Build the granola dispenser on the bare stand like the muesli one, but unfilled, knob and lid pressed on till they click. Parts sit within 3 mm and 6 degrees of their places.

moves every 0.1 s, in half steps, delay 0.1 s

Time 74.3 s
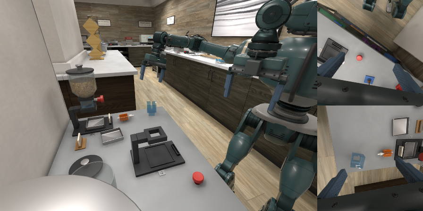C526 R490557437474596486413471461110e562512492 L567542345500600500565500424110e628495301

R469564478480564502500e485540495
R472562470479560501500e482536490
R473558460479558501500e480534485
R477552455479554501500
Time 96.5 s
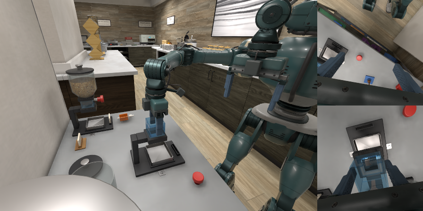C526 R499576358499600499531500405075e533520426 L567542345500600500565500424110e628495301

R500496500 L503496499
R500480500 L509480497
R500460500500502500500 L518458491
R499444504498506499500 L530434486
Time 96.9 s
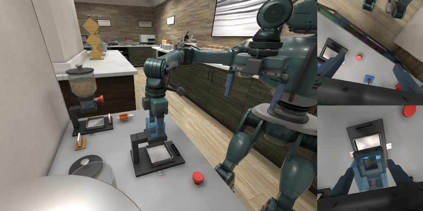C526 R499573358499600499531500405076e533518426 L569540344500600500565500424110e630492300

R496442511496514499465 L537420483
R483460534492538498500 L532428485
R469482557487562496500 L523450488
R461500567485572495500 L510476495
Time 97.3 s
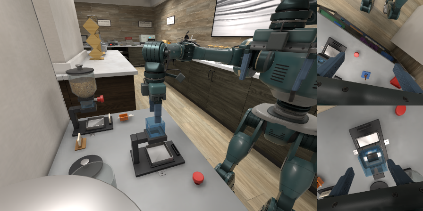C526 R497563363499600495511495401076e533516434 L576524341499600500565501424110e636486298

R461510569485574493500e508504574
R460516567483576493500 L500500500
R460518567483576494500
R463520564485574495500
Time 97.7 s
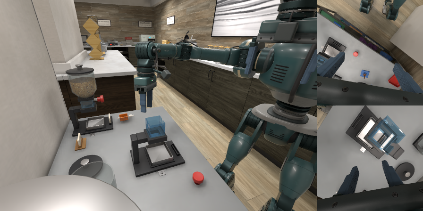C526 R488565378498598483455484412045e535518449 L576523340499600500565500424110e636486298

R463522564485576495500 L500500500
R463524562485576495500
R461524563483576494500
R461526561483574494500
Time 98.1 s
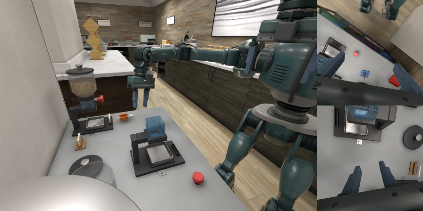C526 R480570392489596474414478453041e538521462 L576522340500600500565500424110e636486298

R461528563485576495500
R463530564485576493500
R462530566483576493500
R462534566485576495500e514504528
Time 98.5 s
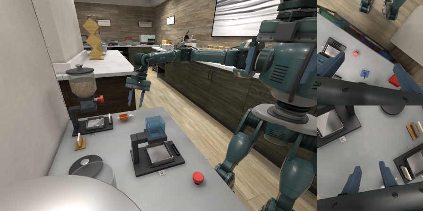C526 R471576406479594472402481510041e542524470 L576522340500600500565500424110e636486298

R462536566485576495500e514502523
R462540566483576494500e510506516
R461544567485576495500e507508511
R464548566485572495500
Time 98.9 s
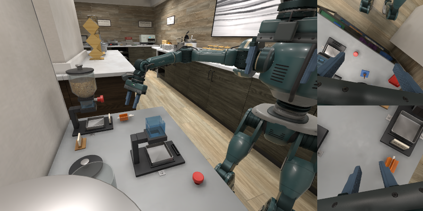C526 R463585421467591476424490564041e544525473 L576522340500600500565500424110e636486298

R468548559487566496500
R477542545490552497500
R485532527492534498500
R493518515496518499500
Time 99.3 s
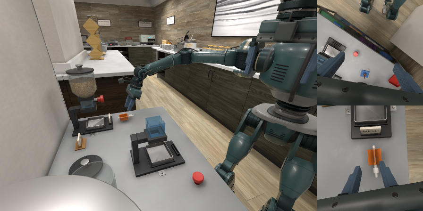C526 R456594432461591484459499591041e544527472 L576523340500600500565500424110e636486298

hold
R500500500
hold
R502502501
R513514504
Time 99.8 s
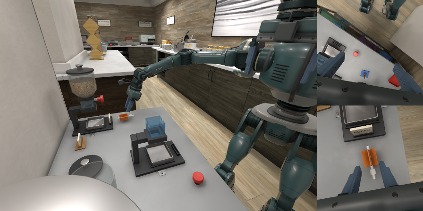C526 R456596433461591485463500593041e544527472 L576522340500600500565500424110e636486298

R522528509
R518540508
R509544505
R506542502
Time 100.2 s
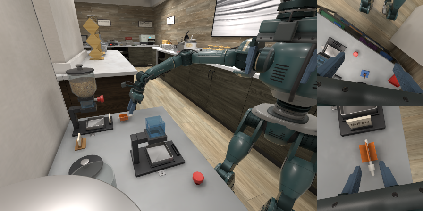C526 R459603435461591485463500593041e545529474 L576522340500600500565500424110e636486298

R504536501
R500522500
hold
hold
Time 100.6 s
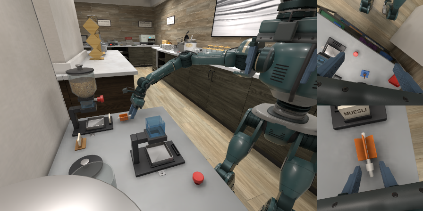C526 R460609435461591485463500593041e544530473 L576522340500600500565500424110e636486298

hold
hold
R500500500500502500460
hold
R500500500500500500500
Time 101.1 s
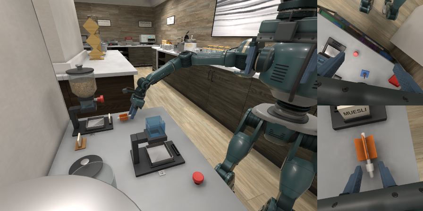C526 R460609435461591485464500593028e544530473 L576522340500600500565500424110e636486298

hold
hold
hold
hold
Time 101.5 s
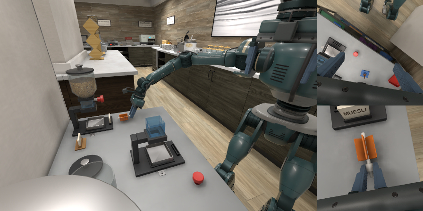C526 R460609435461591485464500593015e544530473 L576522340500600500565500424110e636486298

hold
R501480498
R504460495
R514442475
R524432451
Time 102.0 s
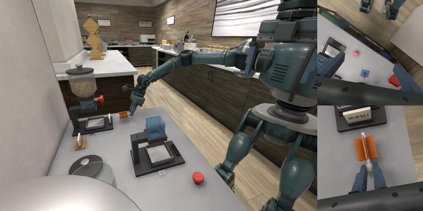C526 R461601433461591485464500593015e545528475 L576522340500600500565500424110e636486298

R536426434
R543428426501502498500
R547432420
R550438417500502500500
